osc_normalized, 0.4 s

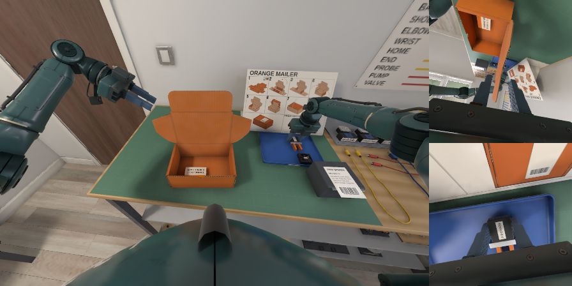R 625 -392 869, 16 -1 -99, -4 -100 0, 39. L 529 209 1120, 0 -79 -61, 100 0 -1, 32. Base. Head 0 45. Camera 111 0 1354, 71 0 -71, 0 -100 0

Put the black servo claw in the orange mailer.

[-0.043, 0.050, 0.305, 0.000, 0.000, 0.000, 0.47, 0.000, 0.000, 0.000, 0.000, 0.000, 0.000, 0.42, 0.000, 0.000, 0.000, 0.000, 0.000]
